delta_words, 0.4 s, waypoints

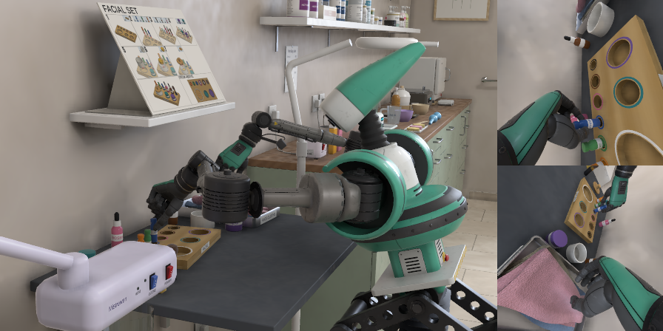R -48 452 2094, -21 90 39, -60 20 -78, 26, tips 15 26 124, 21 68 125, 4 67 125, -13 67 122, -27 70 109. L -234 489 1749, -52 83 -21, 37 -1 -93, 5, tips 16 -33 124, 16 -60 125, 6 -45 63, -10 -43 56, -22 -42 50. Base. Camera 1343, 0 18 98, 100 -2 0

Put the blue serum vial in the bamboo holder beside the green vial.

Rt500500500i500500500m500500500r500500500l500500500 L down 7 close 5t502486496i502514496m500500500r500500500l501500500 B500500500
